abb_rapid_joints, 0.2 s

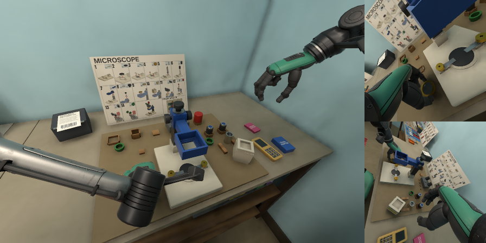R joints 138 78 -108 83 126 -86 -53, 499 -404 246, 0 0 -100, 47 88 0, 39, tips 15 20 124, 24 74 125, 6 73 125, -10 41 66, -21 39 59. L joints 120 19 -116 130 57 -82 123, 395 -1 31, 0 1 -100, -99 -11 0, 25, tips 15 -19 124, 15 -74 125, 6 -44 72, -10 -40 64, -21 -39 58. Torso joints 182. Base. Head -14 26. Camera 183 -23 440, 76 -22 -61, -24 -97 5
T_ROB_R: MoveAbsJ [137.9,77.5,-108.4,82.8,125.7,-86.0,-53.4], vmax, fine, tool0;
T_ROB_R: g_MoveTo 38.7;
T_ROB_R: Set_thumb [14.9,19.7,124.4];
T_ROB_R: Set_index [23.7,73.5,125.1];
T_ROB_R: Set_middle [6.0,73.4,125.5];
T_ROB_R: Set_ring [-10.1,40.6,65.9];
T_ROB_R: Set_little [-21.5,39.0,59.4];
T_ROB_L: MoveAbsJ [119.9,19.0,-116.0,129.8,57.3,-82.5,123.2], vmax, fine, tool0;
T_ROB_L: g_MoveTo 25.1;
T_ROB_L: Set_thumb [15.3,-18.6,124.3];
T_ROB_L: Set_index [15.3,-73.7,125.5];
T_ROB_L: Set_middle [6.0,-43.7,72.0];
T_ROB_L: Set_ring [-9.7,-39.9,64.1];
T_ROB_L: Set_little [-21.2,-39.1,58.0];
Set_torso [181.9];
Set_base [0.0,0.0,0.0];
Set_head [-14.3,25.9];

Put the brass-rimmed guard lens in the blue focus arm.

T_ROB_R: g_MoveTo 39.0;
T_ROB_R: Set_thumb [15.0,19.7,124.5];
T_ROB_R: Set_middle [6.0,73.3,125.5];
T_ROB_R: Set_ring [-9.9,40.2,65.4];
T_ROB_R: Set_little [-21.5,39.3,59.7];
T_ROB_L: MoveAbsJ [120.4,19.5,-115.2,130.0,58.3,-82.7,122.5], vmax, fine, tool0;
T_ROB_L: g_MoveTo 10.1;
T_ROB_L: Set_thumb [16.0,-25.0,123.6];
T_ROB_L: Set_index [15.4,-65.7,124.5];
T_ROB_L: Set_middle [6.0,-43.7,69.0];
T_ROB_L: Set_ring [-9.7,-39.9,61.1];
T_ROB_L: Set_little [-20.2,-39.1,55.0];
Set_base [-0.1,-0.2,0.0];
Set_head [-14.2,25.9];
